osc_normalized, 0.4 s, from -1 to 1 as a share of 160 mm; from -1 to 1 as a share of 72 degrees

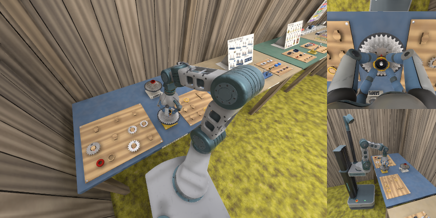R 439 -27 114, 0 0 -100, 54 84 0, 39, tips 0 -29 156, 29 0 156, 0 28 156, -28 0 156. Base. Camera 14 140 673, 62 -19 -76, -30 -95 0

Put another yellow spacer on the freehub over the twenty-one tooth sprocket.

[0.000, 0.000, -0.035, 0.000, 0.000, 0.000, 0.57, 0.000, 0.000, 0.000, 0.000, 0.000, 0.000, 0.000, 0.000, 0.000, 0.000, 0.000, 0.000, 0.000, 0.000, 0.000]
